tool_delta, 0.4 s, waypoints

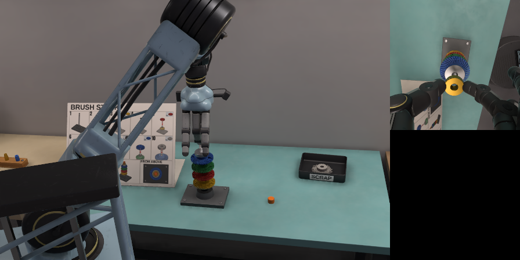R -42 728 1343, 0 100 0, -17 0 -99, 26, tips 0 -27 175, 30 94 176, 0 22 178, -30 103 174. Camera 975, -4 47 88, 100 8 0

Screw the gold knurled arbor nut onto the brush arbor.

R500500509500500500485t500513496i500500500m500478492r500506496
